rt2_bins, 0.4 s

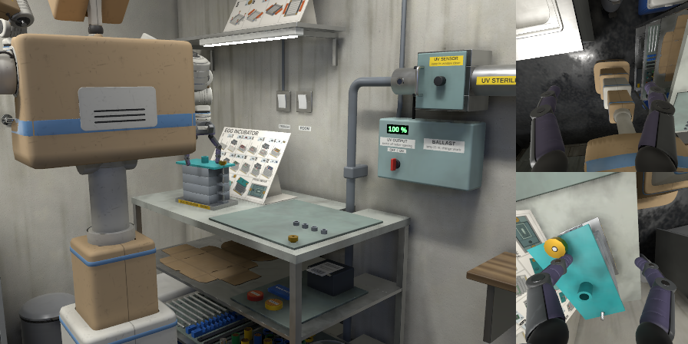R 308 -458 179, 0 0 -100, 18 98 0, 97, tips 0 -54 147, 0 59 147. L 432 124 398, 0 0 -100, -1 -100 0, 126, tips 0 75 146, 0 -74 147. Base. Camera -1263 429 458, 80 -58 -18, -59 -81 -1

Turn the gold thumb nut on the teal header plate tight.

0 130 114 135 128 128 128 40 128 125 127 128 128 128 127 127 128 128 128 128 0 128 128 128 128 128 128 128 128 128
